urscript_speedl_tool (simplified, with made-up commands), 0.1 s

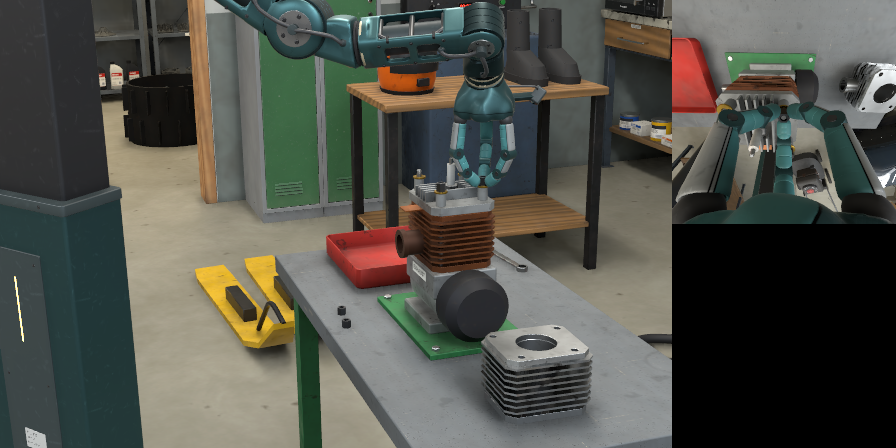R 219 407 1538, 0 100 0, -23 0 -97, 10, tips 0 -14 152, 11 7 152, -12 7 153. Base. Camera 664, -1 30 95, 100 3 0

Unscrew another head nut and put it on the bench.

speedl(in_tool([0.000, 0.000, 0.000, 0.00, -0.01, 2.00]), a=5)
rq_move(233)
set_thumb([0.000, -0.020, 0.003])
set_index([0.000, 0.000, 0.000])
set_middle([-0.008, 0.015, 0.005])
set_base([0.000, 0.000, 0.00])
